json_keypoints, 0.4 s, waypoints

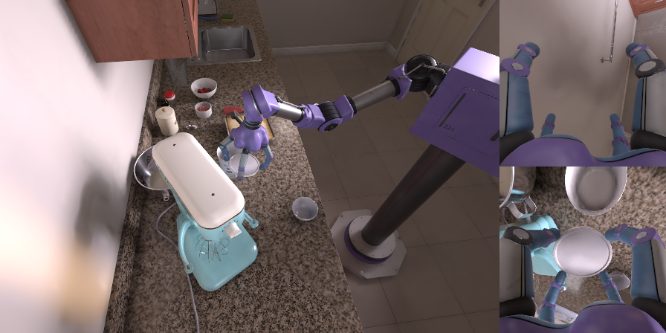R 699 -546 1116, 17 -4 -99, -53 84 -12, 115, tips 0 -68 179, 68 0 179, 0 67 179, -67 0 179. L 412 651 1506, 60 30 -74, 13 -95 -28, 195, tips 0 110 179, 110 0 179, 0 -110 179, -110 0 179. Camera 1136 -97 1900, -44 -42 -79, -70 72 0
{"right": {"points": [678.6, -541.5, 1233.8, 734.7, -602.9, 1124.0, 662.4, -489.8, 1107.2], "thumb": [0.0, -68.3, 178.9], "index": [67.8, 0.2, 178.6], "middle": [-0.3, 66.5, 178.9], "ring": [-66.8, 0.0, 178.7]}, "left": {"points": [340.6, 615.1, 1595.5, 425.6, 548.8, 1475.6, 398.7, 753.6, 1536.8], "thumb": [0.0, 109.8, 178.8], "index": [109.9, 0.0, 178.8], "middle": [0.0, -109.9, 178.8], "ring": [-109.9, 0.0, 178.8]}}

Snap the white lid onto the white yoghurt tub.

{"right": {"points": [665.5, -613.5, 1241.8, 705.8, -670.4, 1127.1, 645.0, -567.0, 1117.6], "thumb": [0.0, -62.9, 178.5], "index": [57.8, -0.8, 177.6], "middle": [-0.3, 57.2, 178.1], "ring": [-56.8, -0.5, 177.9]}, "left": {"points": [340.8, 615.2, 1595.3, 425.8, 549.1, 1475.2, 398.7, 753.8, 1536.6]}}
